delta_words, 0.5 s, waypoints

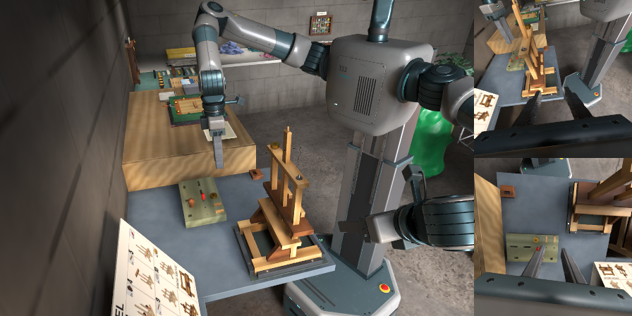R -75 530 892, 2 100 -4, 16 -4 -99, 42. L 259 492 538, -19 66 73, 97 0 26, 60. Base. Camera 759, -1 50 86, 100 3 0

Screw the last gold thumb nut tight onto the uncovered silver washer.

R left 34 down 158 away 64 tipaway 2 ccw 6 tipleft 1 L right 0 B500500500
